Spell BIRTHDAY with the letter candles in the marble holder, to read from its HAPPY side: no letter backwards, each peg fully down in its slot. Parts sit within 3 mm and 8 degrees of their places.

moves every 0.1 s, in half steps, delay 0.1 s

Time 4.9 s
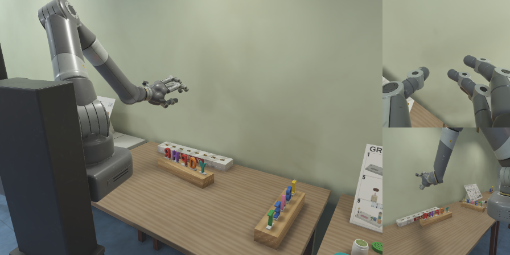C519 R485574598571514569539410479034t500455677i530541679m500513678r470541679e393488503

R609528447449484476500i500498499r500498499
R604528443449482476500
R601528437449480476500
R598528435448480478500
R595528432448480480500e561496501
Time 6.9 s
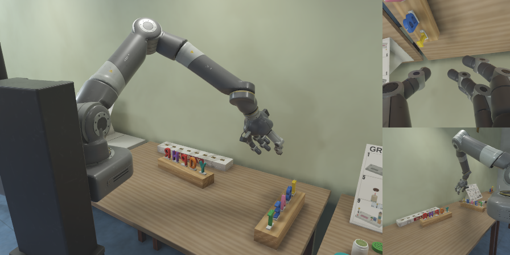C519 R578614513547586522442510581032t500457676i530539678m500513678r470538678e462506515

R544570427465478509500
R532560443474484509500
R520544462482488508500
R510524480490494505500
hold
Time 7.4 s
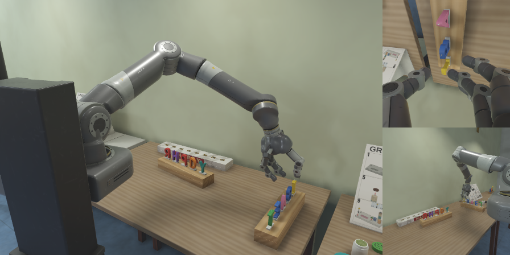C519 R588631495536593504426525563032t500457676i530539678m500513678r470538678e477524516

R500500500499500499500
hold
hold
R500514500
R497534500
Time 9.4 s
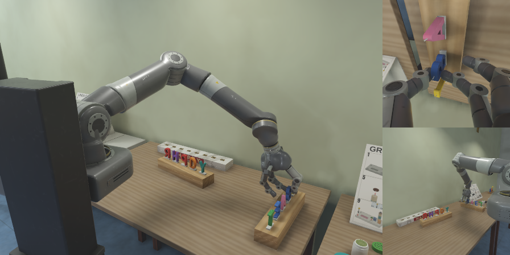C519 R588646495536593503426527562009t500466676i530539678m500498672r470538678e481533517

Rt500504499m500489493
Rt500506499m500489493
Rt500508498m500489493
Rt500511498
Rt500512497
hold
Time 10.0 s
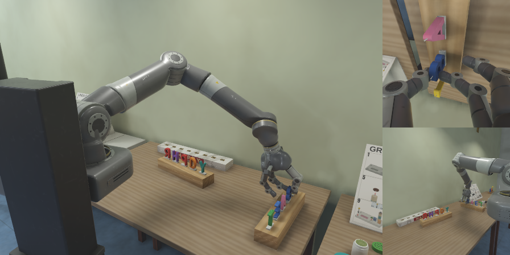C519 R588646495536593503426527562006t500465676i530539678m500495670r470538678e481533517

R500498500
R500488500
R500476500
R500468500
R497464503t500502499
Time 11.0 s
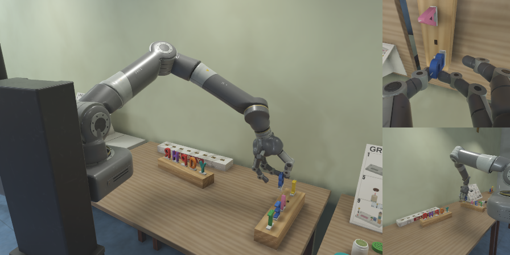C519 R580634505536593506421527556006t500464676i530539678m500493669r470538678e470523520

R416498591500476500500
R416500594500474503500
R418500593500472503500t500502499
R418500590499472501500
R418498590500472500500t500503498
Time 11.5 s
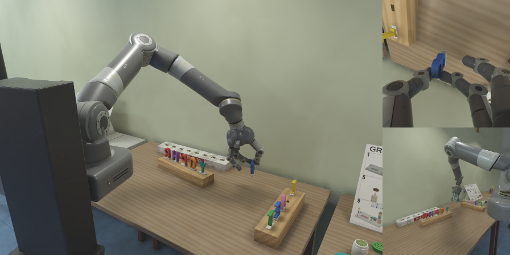C519 R557633530533593514410526535006t500466676i530539678m500495670r470538678e450516526

R416500591501470501500t500507497e442488508
R419500591500468503500t500511497
R420500590500468503500t500514496
R418500590501468501500
R416500591501466501500
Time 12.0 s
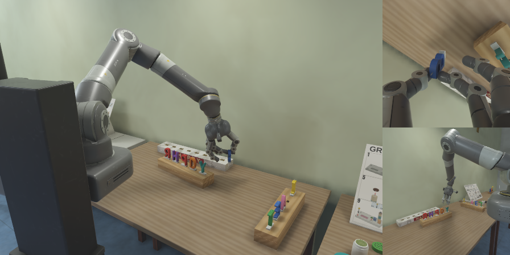C519 R534633556527594523404526508006t500464676i530539678m500493669r470538678e434512528

R419500591500466500500
R421500593499466501500t500504501
R418500593500466503500t500506501e465510506
R419498591501468501500t500509501
R419500591501468501500t500513499
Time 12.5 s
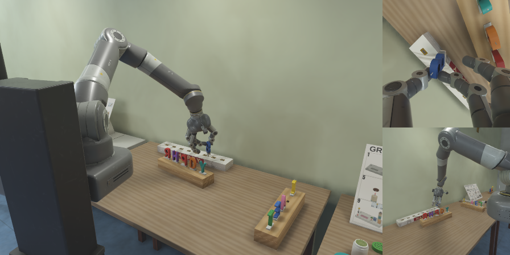C519 R511633582517594530406525477006t500464677i530539678m500493669r470538678e423512529

R421500593501468501500t500515497
R422500594501470501500t500517495
R421500593500470500500
R421500593500470500500
R419500594501472501500
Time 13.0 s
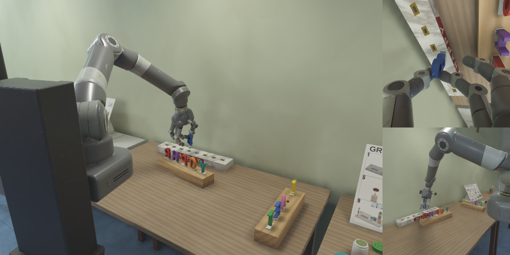C519 R488633608508594533417524450005t500467677i530539678m500496670r470538678e416517532

R422500594501474501500t500500498
R422502594501476501500t500499497
R422510594501478501500t500500496
R429520586500480500500t500505496
R439530572500482500500t500511496
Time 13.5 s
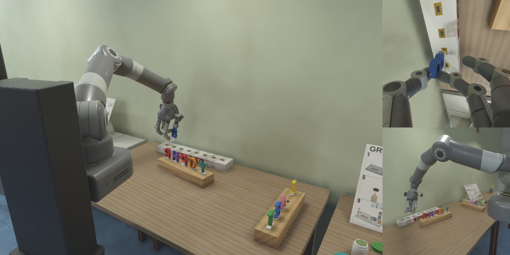C519 R466634634499594534431524431007t500462675i530539678m500492668r470538678e415529536

R462534546501488501500t500516497
R484532521
R499518504
hold
Rt500512497m500490494
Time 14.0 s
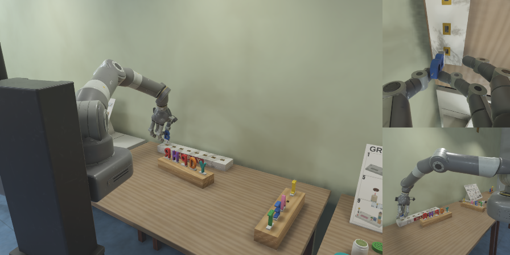C519 R456642645495594533438523425006t500465675i530539678m500494668r470538678e417541540

hold
R500500500
R497498500493498493500
R494498500485498487500
R492498501484498485500
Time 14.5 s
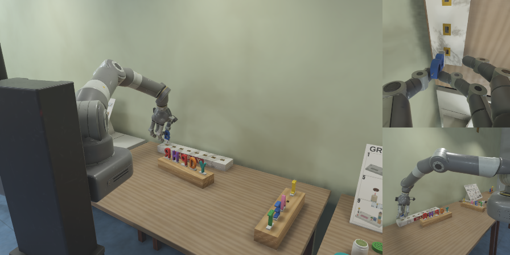C519 R456641645497595531439523424006t500465675i530539678m500494668r470538678e417542540

R494498500485500487500
R499498499491500492500
hold
hold
hold
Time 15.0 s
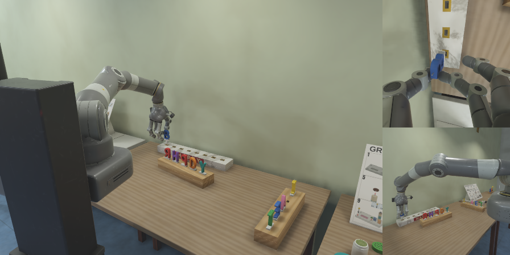C519 R456641644506598521441520422006t500465675i530539678m500494668r470538678e416548541

R500504500
R499508499499500499500
R499510499
R500508500
R500508500
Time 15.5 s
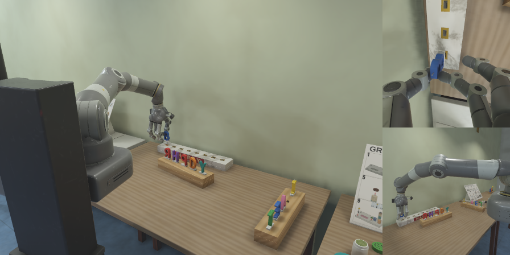C519 R455643644506598520441520422006t500465675i530539678m500494668r470538678e416549541

R500508500
R499508501
R500508500
R501510499
R500510500
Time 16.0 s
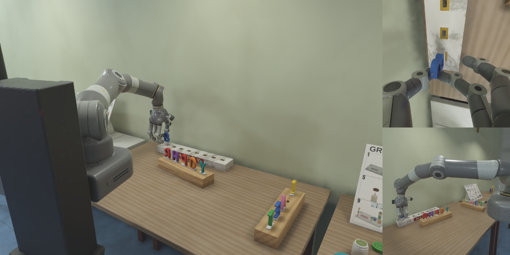C519 R455645644506598520441520422006t500465675i530539678m500494668r470538678e417550541

R500510500
R500510500
R501510499
R500508500
R500508500
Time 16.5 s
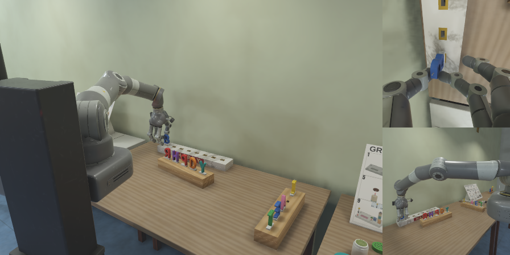C519 R455648644506598520441520422006t500465675i530539678m500494668r470538678e417552542

hold
hold
Rt500506498m500495498
Rt500493500m500511506
Rt500489500
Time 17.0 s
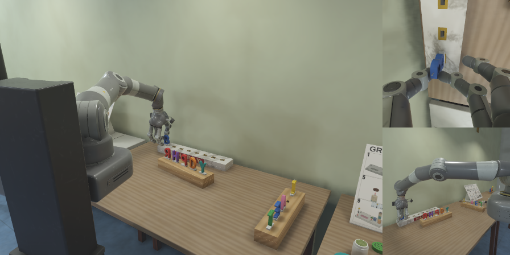C519 R455649644506598521441520422007t500464675i530539678m500494669r470538678e417553542

Rt500488500m500512506
Rt500495500m500511505
R500500500t500500501m500508504
Rt500503501m500506503
hold
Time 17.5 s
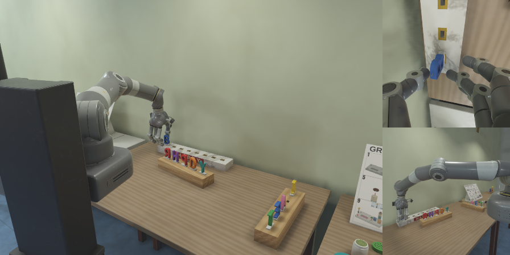C519 R455649644506598521441520422032t500455675i530539678m500511677r470538678e417553542

hold
hold
R500478500
R503454497
R513426485500506500500
R529410470501514501500
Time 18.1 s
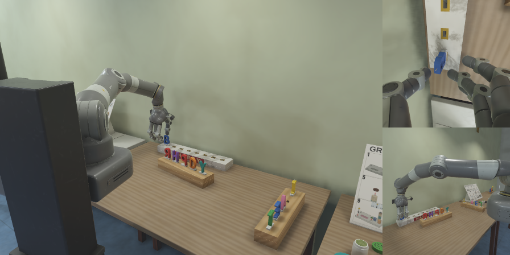C519 R456642644506598521441520422032t500457676i530539678m500512678r470538678e416550541

R551418449501518501500
R571442426500520500500
R581468414501524501500
R587482411501526501500
R587492411501526501500
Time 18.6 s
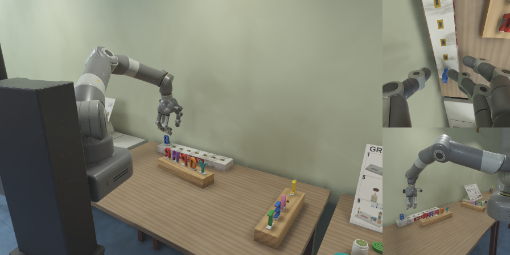C519 R473626626509597522426521436032t500458676i530539678m500512678r470538678e411528536

R587498411501526501500
R588500410500528500500
R587500411501530499500
R585502413503532500500
R588500413503532500500
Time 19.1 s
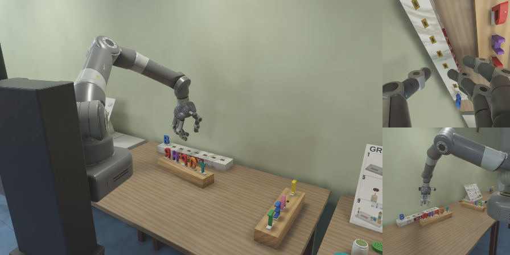C519 R497625601514597521412522458032t500458676i530539678m500512678r470538678e415519532

R590500411501532499500
R588500413503532500500
R588500413503532500500e535498499
R587500414503532497500
R587502414503532497500
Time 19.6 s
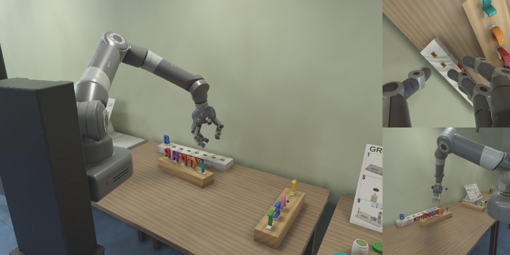C519 R522625577521596519403523488032t500458676i530539678m500512678r470538678e424515531

R587500414503532500500
R588500413503532500500
R590500414503532497500
R588500415503530497500
R588498415503530497500
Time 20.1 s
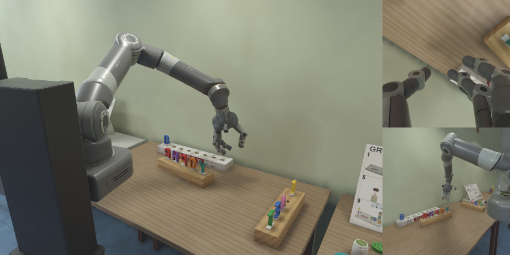C519 R546626553527595515405524518032t500458676i530539678m500512678r470538678e438516530

R590498414503530497500
R587500414503528497500
R587502414501526496500
R588500415501526496500
R587502414503524497500
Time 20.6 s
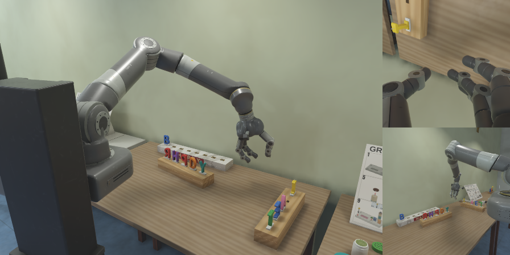C519 R571626529533594509414526544032t500458676i530539678m500512678r470538678e456520526

R587506414503522497500
R584512417500520497500
R576518426500518497500
R554524449501514499500
R529526470501508499500
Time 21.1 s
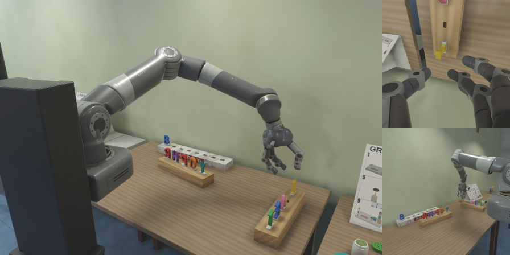C519 R594629507535594503424526560032t500457676i530539678m500512678r470538678e477528518

R511516488
R503504497500500497500
hold
hold
R499522501e499518507
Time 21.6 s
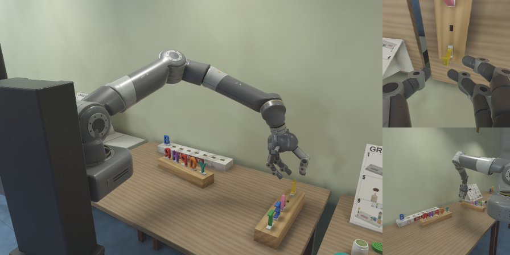C519 R596632504536593503426527562032t500457676i530539678m500512678r470538678e481531516

R497544500
R497554500
R500550500
R500540500
R497528500
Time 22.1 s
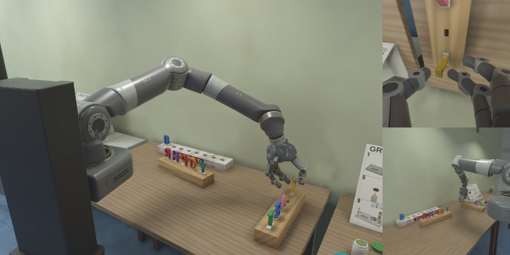C519 R596644504536593503426527561032t500458676i530539678m500512678r470538678e482537517

R499514501
hold
hold
R500498500
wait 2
R500500500500502500500t500510500m500488495
hold
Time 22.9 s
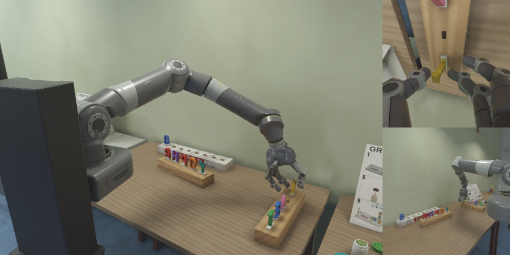C519 R596646504536593503426527562031t500458676i530539678m500512678r470538678e483539517

Rm500488494
Rm500488494
Rm500489493
Rt500502500m500489493
Rt500504500m500489493
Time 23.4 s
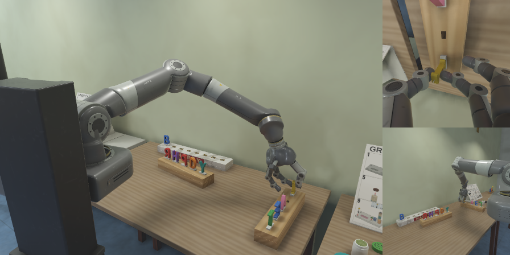C519 R596646504536593502426527562008t500465676i530539678m500496671r470538678e483540518

Rt500506499m500489493
Rt500508498
Rt500511498m500490493
Rt500513497
hold
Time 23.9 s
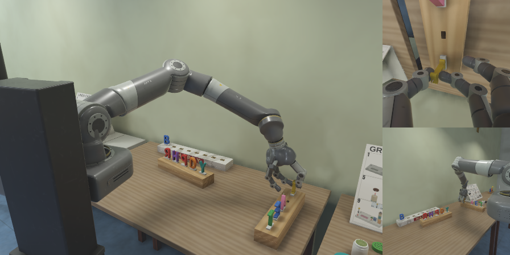C519 R596646504536593502426527562006t500466676i530539678m500495670r470538678e483540518

R500498500
R500488500
R500476500
R500468500
R496466502500498500500
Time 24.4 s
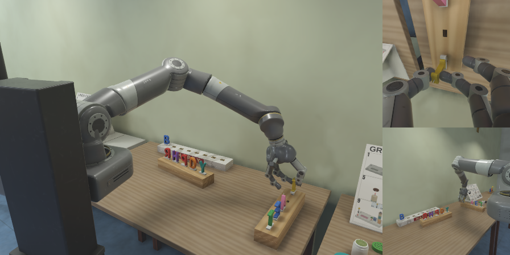C519 R596643504536593502426527562006t500467676i530539678m500496670r470538678e482538517

R477464520500494500500
R456460544500488500500
R435468568500482500500
R421480580499478501500
R416492586499476501500
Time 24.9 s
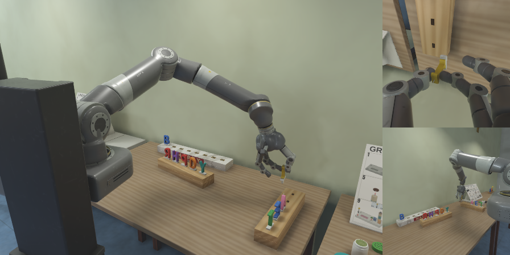C519 R585634516536593507420527554006t500467676i530539678m500496670r470538678e473529521

R416496586499474501500
R413500586500472503500
R414500584501470501500e437478516
R416500583501470501500
R416500586500468503500
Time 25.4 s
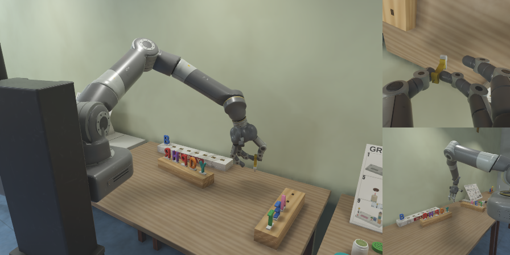C519 R561633539532593516409527531006t500467676i530539678m500496670r470538678e454521527

R416500586499466501500
R416500586499466501500
R416500586500466503500
R417500584501464501500
R417500584501464501500
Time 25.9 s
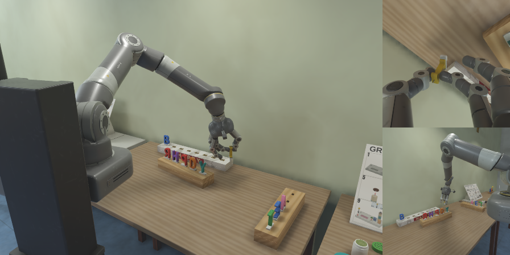C519 R538633564525594524403525500006t500467676i530539678m500496670r470538678e439516529

R416500586501464501500e459500507
R415500587500464503500
R417500587499464501500
R419500586500466500500
R417500587501466501500
